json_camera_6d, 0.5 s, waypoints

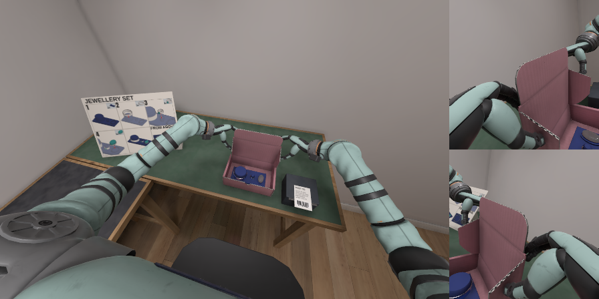R 219 5 602, -61 46 65, -22 -88 42, 48, tips 12 9 104, 18 69 105, 4 69 105. L 44 -31 636, 57 71 42, -68 69 -25, 48, tips 12 -9 104, 18 -69 105, 4 -69 105. Base. Head 16 47. Camera 628, -1 -66 -75
{"right": {"position": [0.219, 0.005, 0.602], "rotation": [-0.765, -0.116, -0.634, -0.217, -0.880, 0.423], "gripper": 0.048, "thumb": [0.012, 0.009, 0.104], "index": [0.018, 0.069, 0.105], "middle": [0.004, 0.069, 0.105]}, "left": {"position": [0.044, -0.031, 0.636], "rotation": [0.467, 0.146, -0.872, -0.677, 0.693, -0.246], "gripper": 0.048, "thumb": [0.012, -0.009, 0.104], "index": [0.018, -0.069, 0.105], "middle": [0.004, -0.069, 0.105]}, "base": [0.000, 0.000, 0.000], "head": [0.275, 0.816]}

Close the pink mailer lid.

{"right": {"position": [0.203, 0.061, 0.599], "rotation": [-0.734, 0.087, -0.673, -0.336, -0.909, 0.248], "gripper": 0.046, "thumb": [0.015, 0.011, 0.104], "index": [0.018, 0.069, 0.105], "middle": [0.004, 0.069, 0.105]}, "left": {"position": [0.036, 0.026, 0.631], "rotation": [0.341, 0.319, -0.884, -0.725, 0.688, -0.032], "gripper": 0.046, "thumb": [0.015, -0.010, 0.105], "index": [0.017, -0.069, 0.105], "middle": [0.004, -0.069, 0.105]}, "base": [0.000, 0.000, 0.000], "head": [0.275, 0.816]}
